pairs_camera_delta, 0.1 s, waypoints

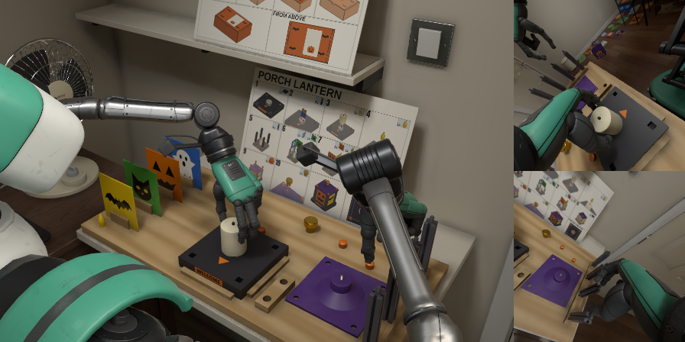R 189 116 795, -1 86 51, 64 -39 66, 40, tips 15 19 124, 24 74 125, 6 74 125, -10 40 66, -22 39 60. L -45 109 1012, -1 85 53, -62 -42 67, 58, tips 15 -10 124, 24 -83 125, 7 -83 126, -10 -40 64, -22 -40 58. Base. Camera 1556, 0 -86 -52

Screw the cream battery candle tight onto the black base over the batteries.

R: position x=+0 y=+0 z=+0 rotation rx=+0.1 ry=-0.3 rz=-0.3 grip=-1 thumb thumb_x=+0 thumb_y=+0 thumb_z=+0 index index_x=+0 index_y=+0 index_z=+0 middle middle_x=+0 middle_y=+0 middle_z=+0 ring ring_x=+0 ring_y=+0 ring_z=+0 little little_x=+0 little_y=+0 little_z=+0 | L: position x=+0 y=+1 z=-1 rotation rx=-0.4 ry=-34.8 rz=-21.9 grip=-1 thumb thumb_x=+0 thumb_y=-1 thumb_z=+0 index index_x=+0 index_y=+1 index_z=+0 middle middle_x=+0 middle_y=-1 middle_z=+0 ring ring_x=+0 ring_y=+0 ring_z=+2 little little_x=+1 little_y=+0 little_z=+1 | base forward=+0 left=+0 turn_left=+0.0
